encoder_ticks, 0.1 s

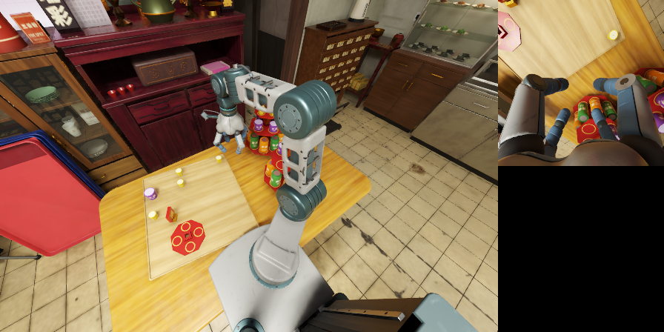R joints 59 -69 7 99 1 74 94, 493 -85 1039, -1 -1 -100, 8 -100 1, 66, tips 0 -42 158, 42 0 157, 0 42 158, -43 0 157. Torso joints 579. Base. Camera 5 124 1545, 54 -32 -78, -51 -86 0
2718,1267,2129,3177,2060,2890,3122,66,0,-42,158,42,0,157,0,42,158,-43,0,157,579,0,0,2048

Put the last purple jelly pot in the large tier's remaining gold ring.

2659,1258,2167,3171,2047,2853,3137,66,0,-43,158,43,0,157,0,43,158,-43,0,157,579,0,0,2048
